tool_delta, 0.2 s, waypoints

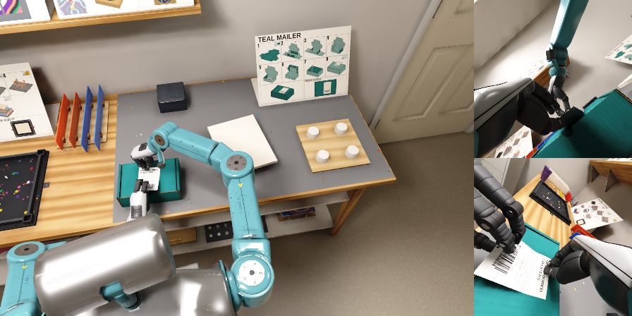R -332 1005 668, -1 100 0, -98 -1 20, 0, tips 12 49 121, 21 44 123, 2 50 123. L -316 983 569, -7 47 88, 4 88 -46, 19, tips 15 -27 124, 21 -61 125, 4 -61 125. Base. Camera 1887, 0 82 58, 100 0 0

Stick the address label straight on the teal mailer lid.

R498497509501500500501t508529483i497482489m503491495 L503505490499500500499t500499499i500500500m500500500 B500500500
